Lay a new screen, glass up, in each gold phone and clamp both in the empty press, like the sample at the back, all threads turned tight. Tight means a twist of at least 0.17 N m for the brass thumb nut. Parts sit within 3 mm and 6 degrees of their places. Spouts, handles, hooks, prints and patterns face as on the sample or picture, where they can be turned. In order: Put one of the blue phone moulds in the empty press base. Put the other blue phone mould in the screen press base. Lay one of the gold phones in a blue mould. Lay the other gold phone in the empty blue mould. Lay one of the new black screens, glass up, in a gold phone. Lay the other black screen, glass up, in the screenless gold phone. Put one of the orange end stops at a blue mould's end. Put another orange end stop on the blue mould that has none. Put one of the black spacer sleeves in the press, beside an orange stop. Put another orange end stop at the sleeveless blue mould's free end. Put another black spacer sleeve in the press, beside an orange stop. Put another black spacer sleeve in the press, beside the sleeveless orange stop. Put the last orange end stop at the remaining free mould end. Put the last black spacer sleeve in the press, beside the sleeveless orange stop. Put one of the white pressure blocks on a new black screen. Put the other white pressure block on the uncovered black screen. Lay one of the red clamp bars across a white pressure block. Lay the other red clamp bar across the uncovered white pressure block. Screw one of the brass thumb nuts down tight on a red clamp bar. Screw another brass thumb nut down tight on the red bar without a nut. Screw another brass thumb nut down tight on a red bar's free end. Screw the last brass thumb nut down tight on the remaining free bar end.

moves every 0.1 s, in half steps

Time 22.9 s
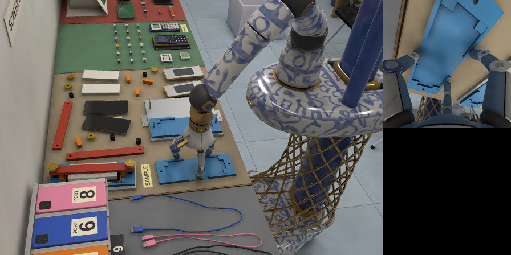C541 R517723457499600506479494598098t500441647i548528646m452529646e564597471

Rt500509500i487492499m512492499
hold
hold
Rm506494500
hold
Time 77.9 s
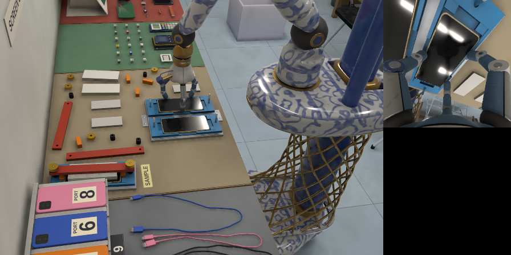C541 R503720528500600499481501598086t500449647i544525646m456526646e542587516

Rt500501500i498499501m502499501
Rt500497500i502501501m498501501
Rt500495500i505503501m495502501
Ri506503500m495503500
Ri507503500m494503500
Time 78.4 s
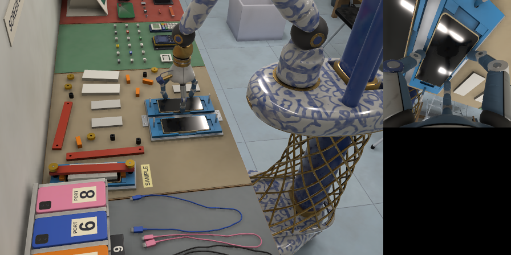C541 R503720528500600499481501598092t500444647i546527647m454527646e542587516

Ri506503500m494503500
hold
Ri504502500m495502500
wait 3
R500500500500500500500
Ri501501500m499500500
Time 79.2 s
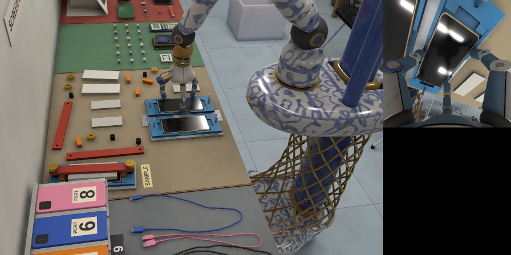C541 R503720528500600499481501598099t500444647i550529646m449529646e542587515

Rm501500500
Ri498499500m502499500
Rt500498500i499500500m501500500
hold
Rt500498500
R500502500
Rt500502500i498499500m503499500
Rt500505500i495497500m505497500
hold
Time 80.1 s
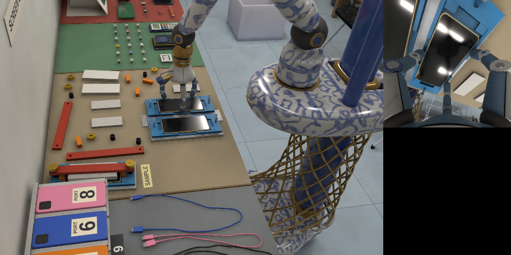C541 R503720528500600499481501598098t500444647i550529646m450529646e542587516

Ri495497500m505497500
R502502500
Rt500501500
R500502500t500498500m503499501
Rt500501500i494497500m506497500
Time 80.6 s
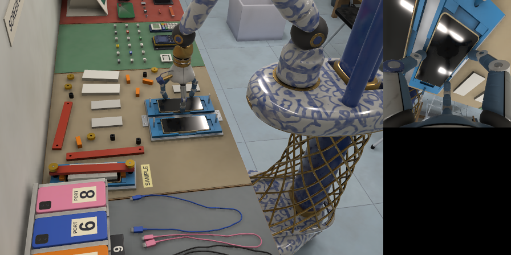C541 R503720528500600499481501598091t500446647i546526646m454527646e542587516

Rt500502500m506496500
R500502500498500500500t500503500i494497500m506496500
Rt500503500
Rt500501500i499499501m502499501
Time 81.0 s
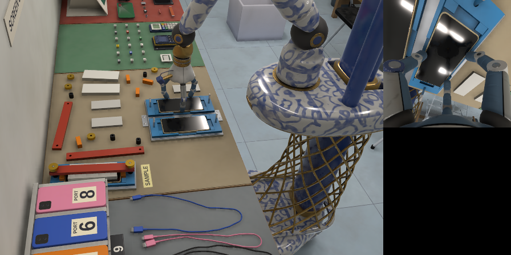C541 R503720528501600499481501598084t500448647i542525646m458525646e542587516

Rt500498500i503501501m497501501
Rt500496500i506503500m494503500
Ri507503500
Ri508504500m493504500
Ri507503500m494503500
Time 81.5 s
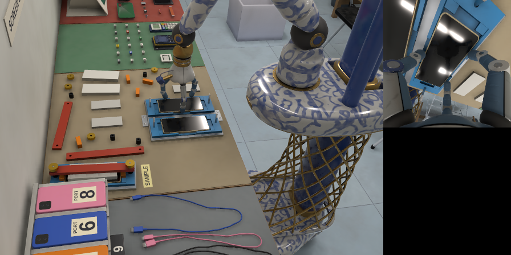C541 R503720528500600499481501598094t500444647i547527646m453527646e542587516

Ri506503500
Rm496502500
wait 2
Ri501500500
hold
Ri500500501m499500501
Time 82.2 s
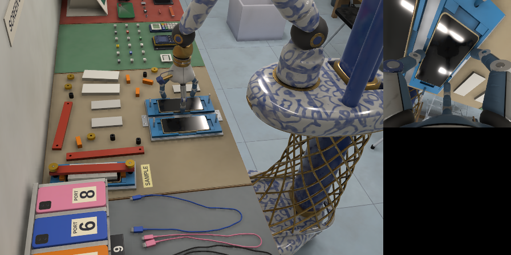C541 R503720528501600499481501598099t500444647i551529646m450529646e542587516

R498492502
R493482505t500501500i498499501m502499501
R476480520500510498500t500507500i492496500m508496500
R454484536500520496500t500510500i491495500m510495500
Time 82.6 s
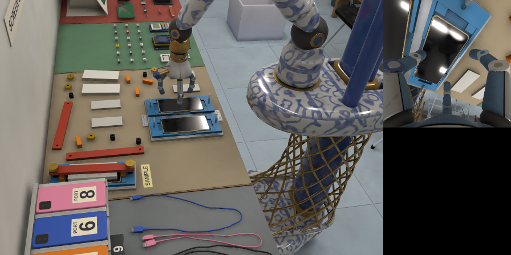C541 R499716531502600499487501599091t500448647i547527647m453527647e542587516

R434490552502530496500t500509500i491495500m509495500
R421494564504536496500t500507500i490494500m510494500
R415496570505540494500t500509500i490494500m510494500
R413498570505540494500t500510500i490494500m510494500
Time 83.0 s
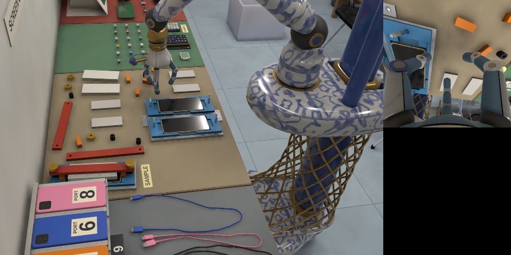C541 R481715544506600500514499599066t500459647i536521647m464521647e533596518

R415500568504534496500t500506499i493496498m507496498
R415500568504528498500t500501500i498499500m502499500
R417502566502518500500t500502500i496498499m503498499
R423506563t500510498i488493497m512493497
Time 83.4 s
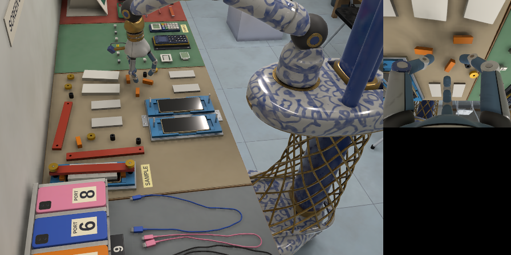C541 R463715558509600501532496595055t500463646i530518646m470518646e523612525

R445512545t500501500i498499500m502499500
R469518525t500500501i502501501m498501501
R485514511t500496501
hold
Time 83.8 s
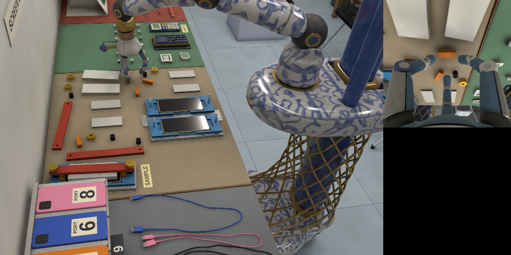C541 R456719563508600501531496595052t500465647i529517647m471517647e519623532

hold
hold
R500506500
R500512500500500502500
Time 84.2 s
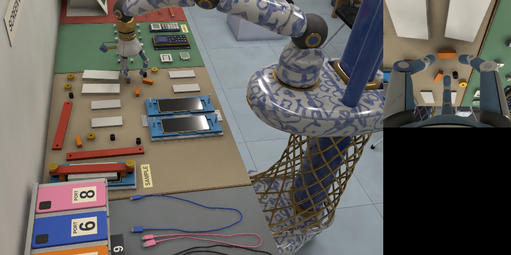C541 R456719563508600501531496595054t500465646i530517647m470517647e519623532

R500516500
R500516500
R500514500
R500510500
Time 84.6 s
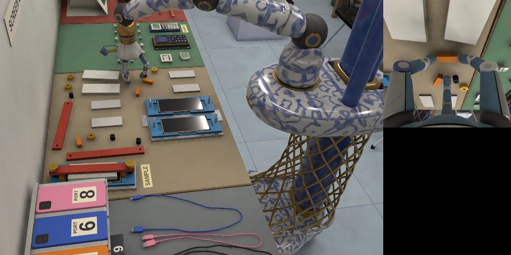C541 R456723563507600501531497595054t500465646i530517647m470517647e518624532

hold
R498502500
Rt500502500i497498500m503498500
Rt500508500i495497500m505497500
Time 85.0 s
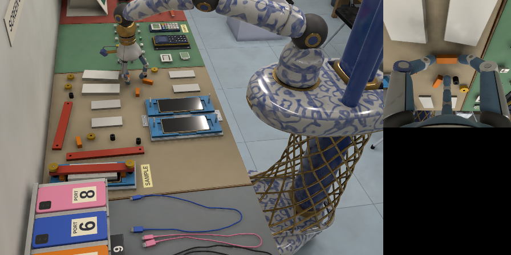C541 R456723563507600501531497595051t500466646i529517647m471517647e518625533

Rt500510500
Rt500505500i495497500m505497500
Rt500501500i499499500m502499500
Rt500503499i494495498m504498499
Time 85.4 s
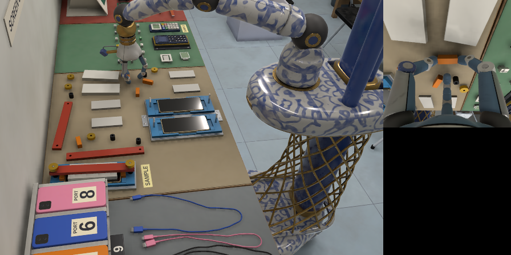C541 R456723563507600501531497595043t500470647i527516647m476514647e518625533

Rt500505498i493495497m504498498
Rt500506498i492494497m505497498
Rt500506498i494494498
hold
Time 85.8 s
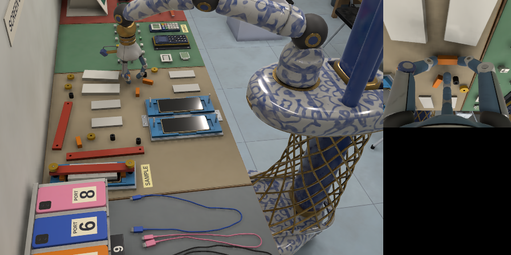C541 R456723563507600501531497595038t500471647i524516647m480511645e518625533

hold
R502488496
R505478492
R513472475
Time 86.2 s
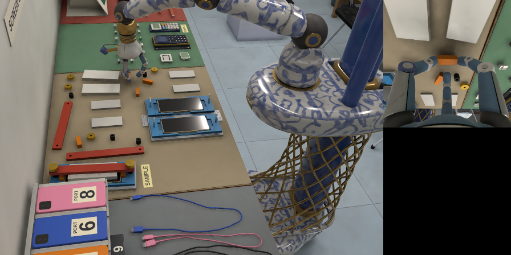C541 R457720562507600501532497595037t500471647i524516647m481511645e519623532

R521472456i496492498
R531470435
R540470418
R545470410
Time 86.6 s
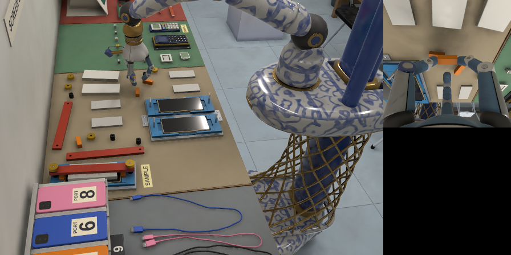C541 R465714547506600501531497595038t500471647i525516647m481511645e524611521

R543470410
R543472410
R545474408
R546472406
